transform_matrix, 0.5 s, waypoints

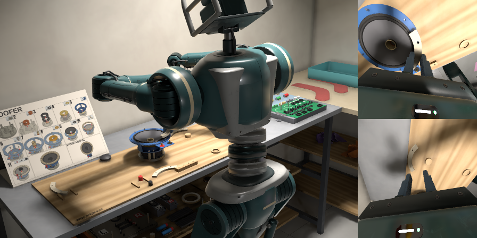R 558 -205 156, 0 -1 -100, -91 -41 0, 30. L 413 -32 129, 0 0 -100, -72 -70 0, 16. Base. Camera -864 908 776, 74 -58 -36, -63 -77 -6
right matrix: 0.406 -0.914 -0.001 0.558 -0.914 -0.406 -0.008 -0.205 0.007 0.005 -1.000 0.156; gripper: 0.030
left matrix: 0.697 -0.717 0.001 0.413 -0.717 -0.697 0.000 -0.032 0.001 0.000 -1.000 0.129; gripper: 0.016
base: 0.000 0.000 0.000

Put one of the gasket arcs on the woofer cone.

right matrix: 0.406 -0.914 -0.002 0.558 -0.914 -0.406 -0.008 -0.205 0.007 0.005 -1.000 0.156
left matrix: 0.697 -0.717 0.009 0.414 -0.717 -0.697 -0.003 -0.032 0.008 -0.004 -1.000 0.118; gripper: 0.000
